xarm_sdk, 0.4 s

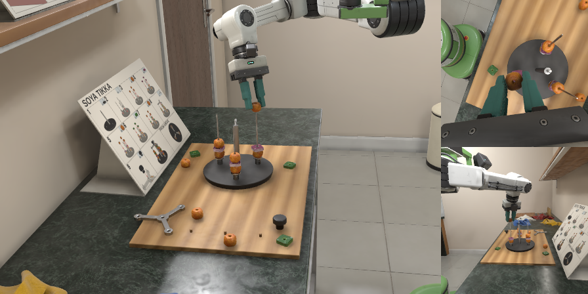R 675 31 1023, -21 34 -92, 86 51 0, 26. Base. Camera 475 1346 1494, 20 -89 -41, -98 -20 -6
arm.set_servo_cartesian([674.8, 31.0, 1023.5, -179.8, -23.4, 120.7])
arm.set_gripper_position(237)
base.move(0.0, 0.0, 0.0)

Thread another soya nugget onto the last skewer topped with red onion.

arm.set_servo_cartesian([674.9, 31.2, 996.0, -179.8, -23.5, 120.7])
arm.set_gripper_position(211)
base.move(0.1, 0.0, 0.0)
